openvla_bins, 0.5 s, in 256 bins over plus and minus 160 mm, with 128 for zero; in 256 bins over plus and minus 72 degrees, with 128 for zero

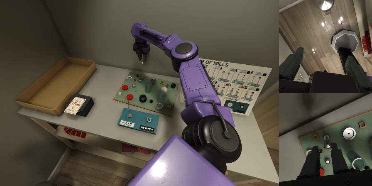R 22 -233 843, 10 50 86, 88 36 -31, 26. L -531 257 75, 0 65 76, 73 -52 45, 94. Base. Head -43 50. Camera 682, 0 -65 -76

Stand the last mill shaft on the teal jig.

127 157 162 128 128 128 72 128 128 128 128 128 128 255 128 128 128 128 128
